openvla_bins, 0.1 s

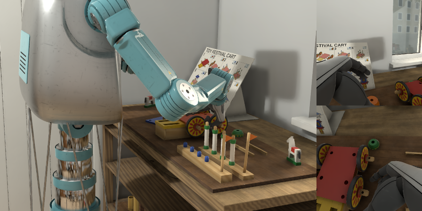R 147 59 1773, -67 46 59, 73 57 38, 67, tips 15 -10 124, 16 99 125, 6 44 74. L 17 -90 2054, 51 77 -39, -86 41 -31, 89, tips 15 5 124, 21 -98 125, 4 -99 125. Base. Camera 1307, 2 -97 -23

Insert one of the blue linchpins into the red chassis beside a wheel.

124 129 121 122 129 119 138 128 130 128 128 124 128 128 128 128 128 128 128 128 128 128 236 128 128 128 128 128 128 128 128 128 128 128 128
